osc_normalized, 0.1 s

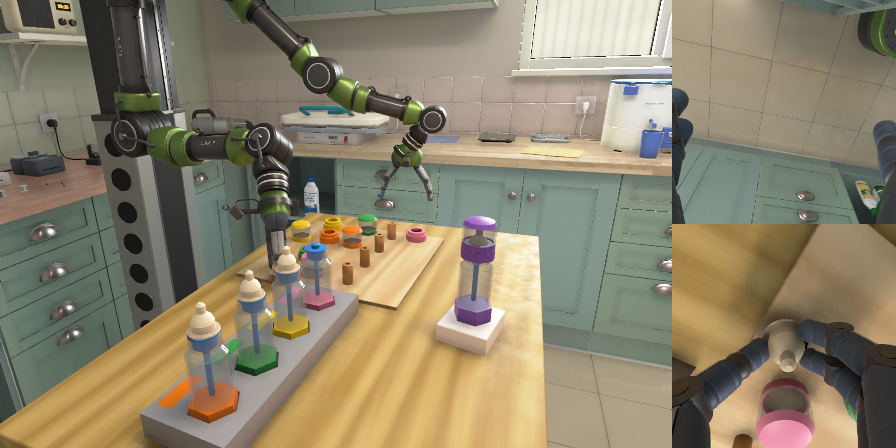R 416 -340 894, 0 0 -100, -44 90 0, 19, tips 0 -18 145, 12 19 147, -12 18 147. L 601 220 895, 0 0 -100, -100 0 0, 126, tips 0 75 145, 12 -74 147, -12 -74 147. Base. Camera 748 -1087 1262, -26 91 -33, 96 26 -2

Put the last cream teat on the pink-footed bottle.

[0.032, -0.039, 0.083, 0.014, -0.001, -0.028, 0.93, 0.000, 0.000, 0.000, 0.000, 0.000, 0.000, 0.000, 0.000, 0.000, 0.000, 0.000, 0.000, 0.000, 0.000, 0.000, -1.00, 0.000, 0.000, 0.000, 0.000, 0.000, 0.000, 0.000, 0.000, 0.000, 0.000, 0.000, 0.000]
